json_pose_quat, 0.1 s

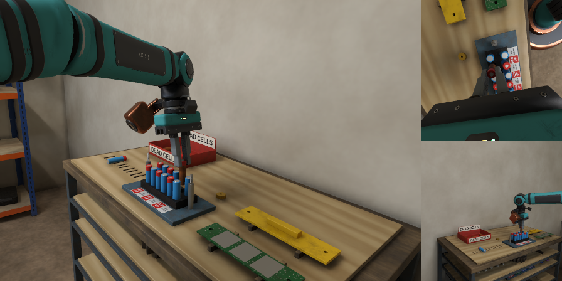R 533 -110 125, -13 -16 -98, -79 62 0, 17. Base. Camera -169 -297 377, 95 16 -26, 18 -98 5
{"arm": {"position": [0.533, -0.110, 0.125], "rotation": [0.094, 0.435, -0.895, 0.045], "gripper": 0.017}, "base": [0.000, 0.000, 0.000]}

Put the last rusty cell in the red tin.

{"arm": {"position": [0.537, -0.110, 0.180], "rotation": [0.090, 0.435, -0.895, 0.045], "gripper": 0.008}}
